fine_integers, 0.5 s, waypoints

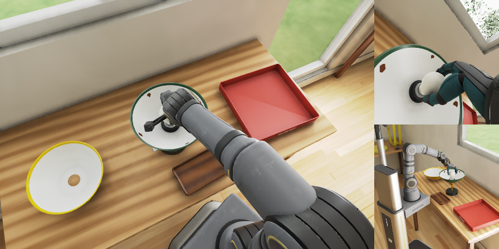R 456 -111 204, -1 0 -100, 87 -50 -1, 51, tips 13 8 104, 20 72 105, 5 72 105. Base. Camera 180 107 797, 32 -34 -88, -71 -70 1
45596,-11145,20389,-27145,-15655,179,5121,1284,846,10444,2034,7223,10504,484,7229,10494,0,0,0

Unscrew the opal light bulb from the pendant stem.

45638,-11213,20585,-19092,-24966,56,3662,1242,2313,10286,1966,6479,10478,501,6155,10337,-11,4,1
